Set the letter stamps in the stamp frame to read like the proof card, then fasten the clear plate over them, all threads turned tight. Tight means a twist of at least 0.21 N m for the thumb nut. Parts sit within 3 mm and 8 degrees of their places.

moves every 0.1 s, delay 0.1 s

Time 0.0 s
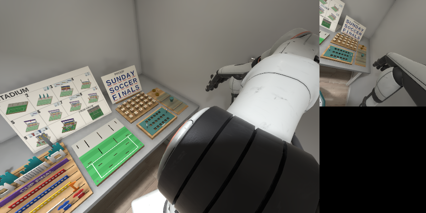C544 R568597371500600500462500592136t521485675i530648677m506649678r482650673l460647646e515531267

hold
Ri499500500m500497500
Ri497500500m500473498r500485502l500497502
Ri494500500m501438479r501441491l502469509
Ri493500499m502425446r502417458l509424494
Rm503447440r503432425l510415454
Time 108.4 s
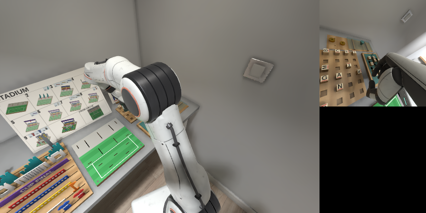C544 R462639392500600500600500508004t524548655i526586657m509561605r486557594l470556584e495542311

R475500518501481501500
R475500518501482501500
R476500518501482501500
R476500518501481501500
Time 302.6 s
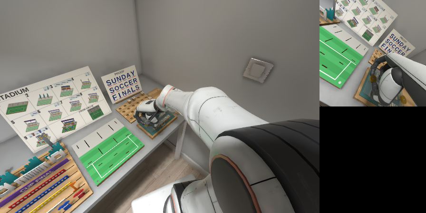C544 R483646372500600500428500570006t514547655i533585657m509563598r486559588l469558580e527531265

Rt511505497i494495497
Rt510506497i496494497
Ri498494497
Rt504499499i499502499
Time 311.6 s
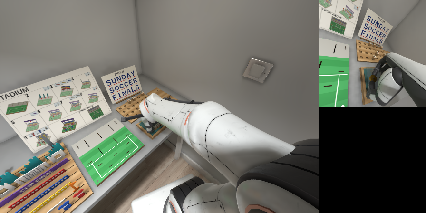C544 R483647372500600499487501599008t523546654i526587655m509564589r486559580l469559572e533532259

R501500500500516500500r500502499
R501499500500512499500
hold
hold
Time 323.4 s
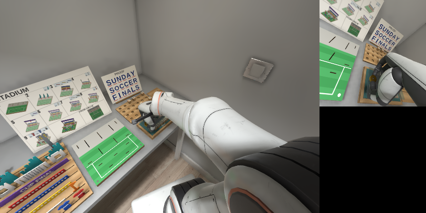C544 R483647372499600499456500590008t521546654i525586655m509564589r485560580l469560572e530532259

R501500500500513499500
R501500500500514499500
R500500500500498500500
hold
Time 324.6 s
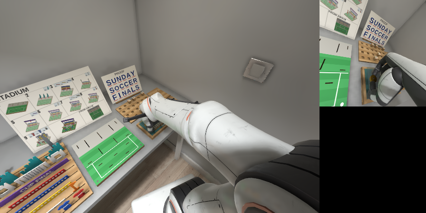C544 R483647372499600499479501598008t521545654i525587655m509564589r486561579l469560572e532532259

R502499500500512499500
R502499500500512500500
R501499500500511500500
R498499500500507499500
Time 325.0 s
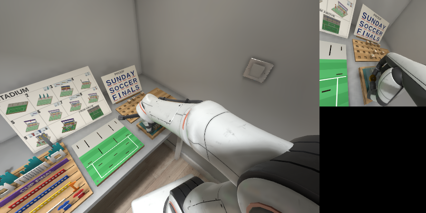C544 R484647372499600499493501600008t522546654i525587655m509564589r486561579l469560572e533532259

hold
hold
R500500500500500500500
hold
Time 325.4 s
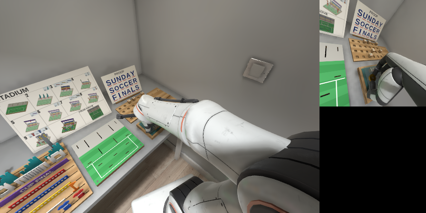C544 R484647372499600499499501600007t522547653i525587655m509564589r486561579l469560572e533532260

hold
hold
R497499500500500499500t506514494i502488495
R496499501501499499500t503506498i501495498
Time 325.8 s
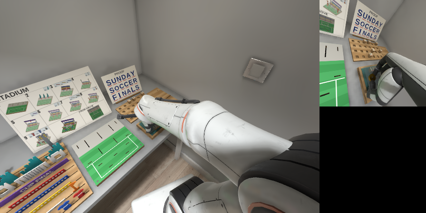C544 R484647372499600499498501600007t523547653i525587655m509564589r486561579l469560572e533532260

R496499501t500499500i500499500
R496499500501498500500i500501500
R497499500500492500500t501499500i500501500
R498500500499486500500t502499500i500502500
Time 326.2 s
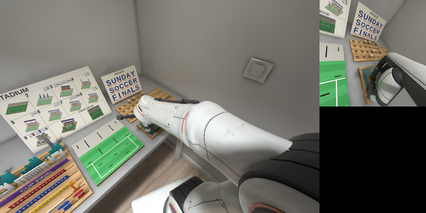C544 R483647372500600500495500600011t521544654i525589655m509564589r486561579l469560572e533532259

R499500501500484500500t501499499
R499500501500485500500t501499499i500501499
R500500500500486500500
R500500501500487500500r501500500l499500500
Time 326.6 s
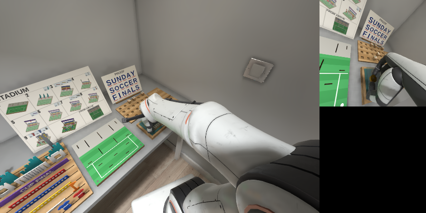C544 R483647372500600500473500596013t523543653i525591655m509564589r486561579l469560572e532532258

R501499501500487500500
R501499500500487501500i500499500
R500499500500487501500r499500500l501500500
R499499501500486501500t500499501i500500501m500498507r499500504l501500502
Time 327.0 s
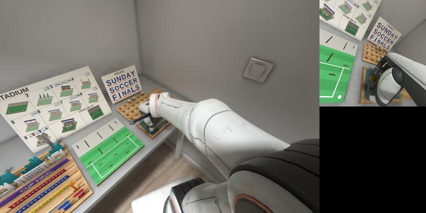C544 R483647372501600500456500590013t523543653i525591654m509564589r487561579l467560572e530532259

R499499501500485500500m500499508r499499505l502496504
R500500500500483500500t501499501i500502501m500498510l502495506
R500500500500481501500i500501501r500496505l501498506
R500499501500478501500m500500504r500497505l501500505
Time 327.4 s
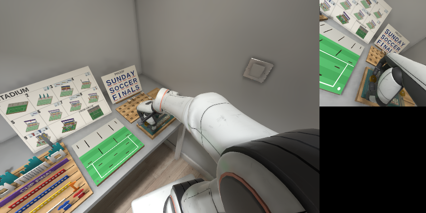C544 R483647372501600500434500575014t524541654i525591655m509562599r486559585l469555577e527531264

R500500501500475500500m500500502r500499506l500501504
R500500501499479500500r500500503
R500500500499489501500r500501502
Rl501500500
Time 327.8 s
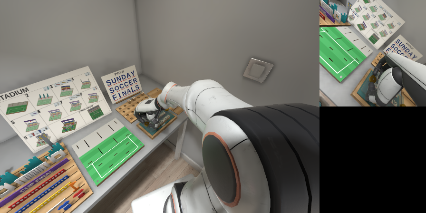C544 R482646373500600500414500552014t524541654i525592656m509561602r486557591l469556582e525530272

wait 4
R501500500i499501500
hold
hold
Rt500502501i500499501m499500503r500500503l500499502
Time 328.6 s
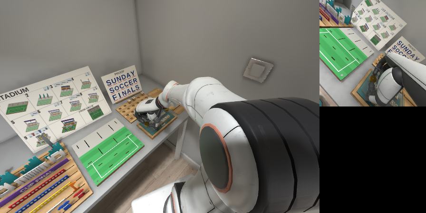C544 R482646373500600500414500551014t524541654i524592656m509561602r486558591l470556582e525530272

R501500499500501500500t500508500i501493501
Rt500501500i500499500
R500501500500502500500t501504498i501498498m500501499r500500499l501500499
R500501500500505499500t501510495i501492495m500500496r500500496l501501497
R500500500500508499500t502517493i502486493m500500495r500500496l501501496
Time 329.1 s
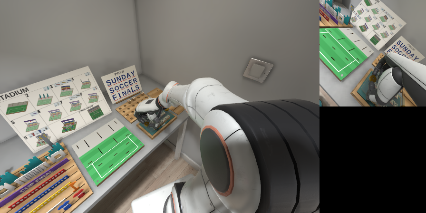C544 R483647373499600500415499553011t524543655i525590656m509561604r486557594l470555584e525530271

R500499500500508500500m500500495r500500496l501501496
R500499500500508500500t503518493i503485494m500500496r500500496l501501497
R500499500501509500500m500500496r500500496l501501497
R500499500501509500500m500500496r500501496l500501497
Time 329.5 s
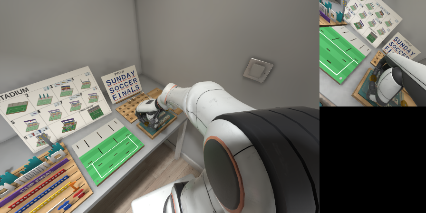C544 R483647372500600500423500563008t523545654i526588655m509562597r486557587l470557578e526530267

R500499500500509500500m500500496r500501496l500501497
R500500500500509500500m501500496r500501496l500501497
R500500500500509499500m501501496r499501496l500501497
R501500500500509499500
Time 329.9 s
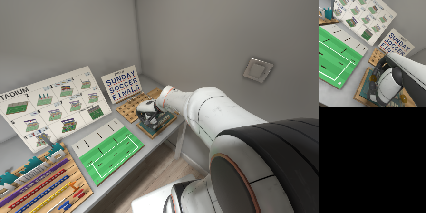C544 R483647372499600500431500572008t522545654i526587655m509562593r486558583l470558575e527531264

R500500499500509500500t505518493m500502498r499502498l500501498
R500500499500509500500
R500500499500509499500
R500500500500508499500
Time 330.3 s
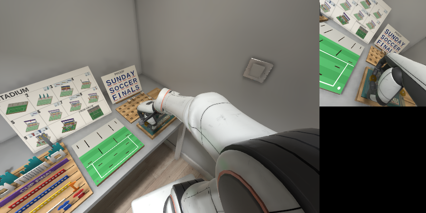C544 R483647372500600500442500582008t522546654i526587655m510564589r486560580l469560572e528531261

R501500500500508500500
R501500500501509500500
R501500500500509499500
R501500500500509499500
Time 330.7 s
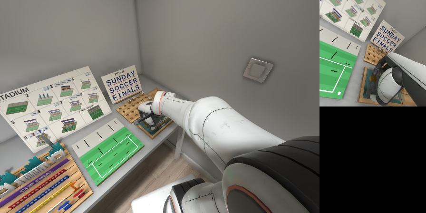C544 R483647372500600500452500588008t522546654i526587655m510564589r485560580l469560572e529532259

R501500500500509500500t507517492r500501499
R501499500500509500500
R501500500500509500500
R501500500500509500500
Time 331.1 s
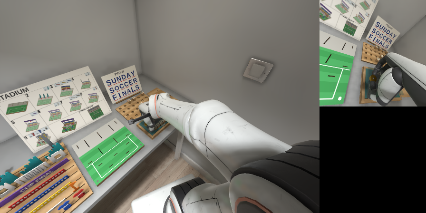C544 R483647372500600500465500594007t521546654i526587655m510564589r486561579l469560572e531532258

R501499500500507500500
R501500500500505500500
R500500500500499500500
hold
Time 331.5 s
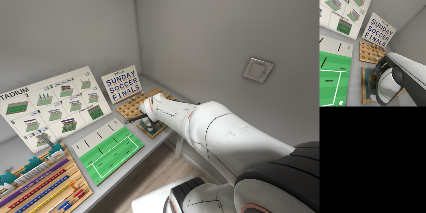C544 R483647372500600500472500596008t521546654i526587655m510564589r486561579l469560572e532532258

hold
Rt508517492i501487494
hold
R501500500500502500500
R501500500500505500500
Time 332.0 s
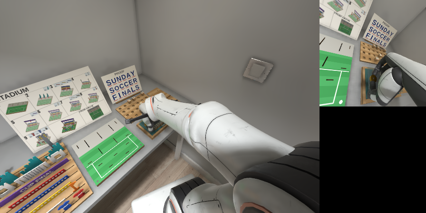C544 R483647372500600500470500595008t521546654i525587655m510564589r486561579l469560572e532532258

R501500500500508500500
R501500500499508500500
R501499500500507500500
R501499500500505499500t510517492i502487495
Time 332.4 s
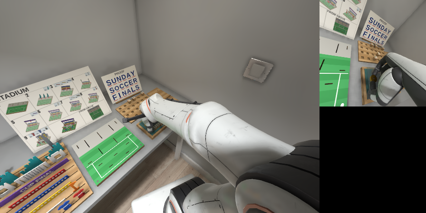C544 R483647372499600500479500598008t521546654i525587655m510564589r486561579l469560572e533532258

hold
hold
hold
hold
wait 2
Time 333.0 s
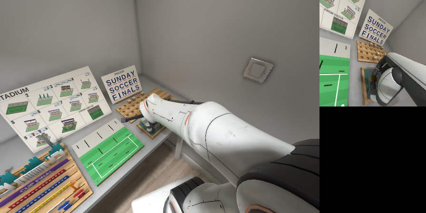C544 R483647372500600500480500598008t521546654i525587655m510564589r486561579l469560572e533532259

R501499501
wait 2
R501499500t509516494i501489496
Rt504507498i501495499
Rt500499500i500499500
Ri500501500
Rt501499499i500502499
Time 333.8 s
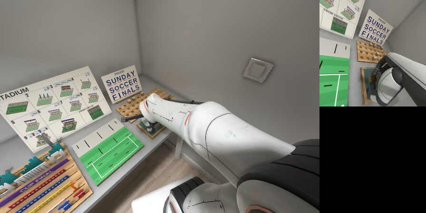C544 R483646372500600500480500598011t520543654i525588656m510564589r486561579l469560572e533532259

Rt501498499i500502499
R501499500
Ri499501500
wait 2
Rr501500500l499500500
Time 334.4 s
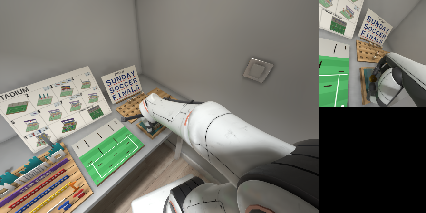C544 R483646372500600500481500598014t521541653i525591655m510564589r486561579l469560572e533532259

Rt501500501i500501501m500498506r501497504l499499502
R501499500t502500501m500497510r500497509l501497508
R501492500i500501501m499498511r499498506l501498505
R500484500m499500509r499499503l502498507
R503480503500496500500t501500500r500500503l501499506
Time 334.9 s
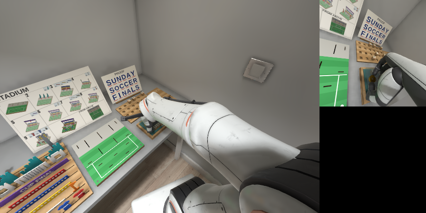C544 R483643372500600500481500598014t523541654i525592656m509561602r486558587l469557579e534533256

R506482507500491500500
R509486510500488500500m500501502r500500503
R512490513500488500500r500500503l501500501
R513494514499488500500r500500503
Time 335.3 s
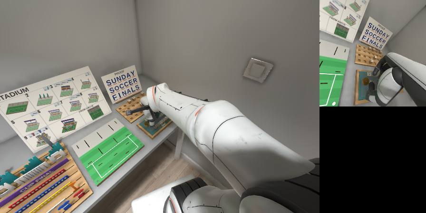C544 R487637376500600500466500594014t524541654i525592656m509562605r486557591l470556584e531533255

R514497515500488500500r500500503
R516498517500487500500
R517498518500487500500
R519498521500485501500
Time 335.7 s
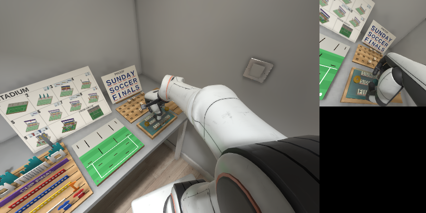C544 R493636383500600499449501586014t524541654i525592656m509562605r486557594l470556584e526531263

R521499523501483501500
R523500524501483500500
R522501523500483500500
R521501523500483500500
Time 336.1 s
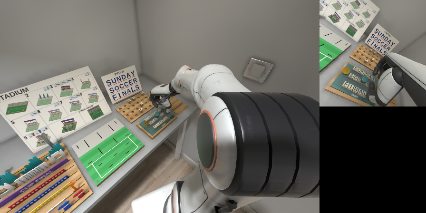C544 R502636393500600500429500570014t524541654i525592656m509562605r486557594l470556584e525530279

R521502522500483500500
R519504519500484500500
R516506516500485500500
R510506510500488500500
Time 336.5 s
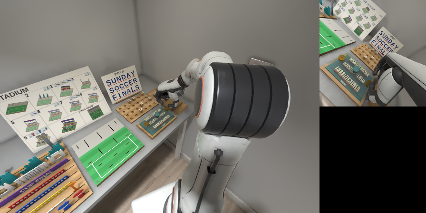C544 R510637402499600500414500551014t524541654i525592656m509562605r486557594l470556584e527532296

R505506505500493500500
R502504501500497499500
hold
hold
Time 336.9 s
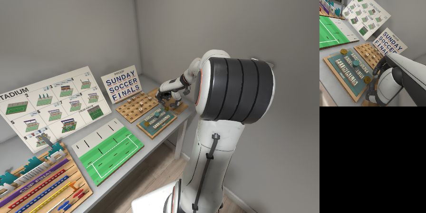C544 R512639403500600499410500545014t524541654i525592656m509562605r486557594l470556584e528533300

hold
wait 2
R499499499
hold
hold
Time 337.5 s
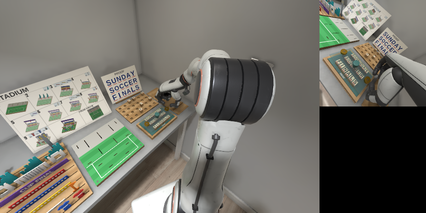C544 R511639403500600500411501545014t524541654i525592656m509562605r486557594l470556584e528533300

hold
R499504497500493501500
R497508495500486501500
R497510495500483500500
R498509496500484500500
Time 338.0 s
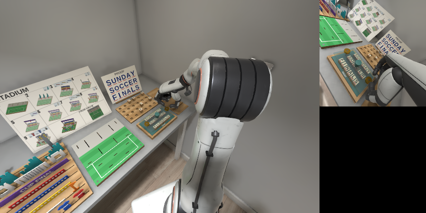C544 R511642402500600500405500532014t524541654i525592656m509562605r486557594l470556584e529534304

R499509497500484500500
R500508499500484500500
R500506499499484500500
R500504499499486500500
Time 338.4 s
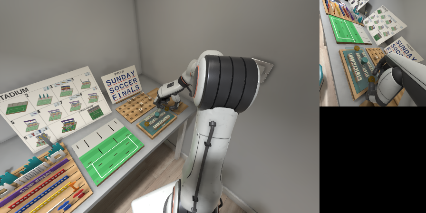C544 R510645401500600501400500508014t524541654i525592656m509562605r486557594l470556584e530537312

R500502500500491500500
hold
R500499499
hold
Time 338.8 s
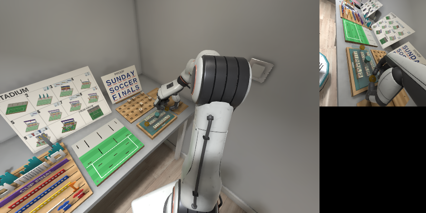C544 R510646401500600500400500497014t524541654i525592656m509562605r486557594l470556584e530539314

Rt501503500i500498500
R500499499500501500500t501508500i501492500
Rt501501500i500499500
R500499499500501500500t501505498i501496498m500500497r500500497l500500498
R500500499500503500500t502512494i502490494m500499495r500500496l500500496
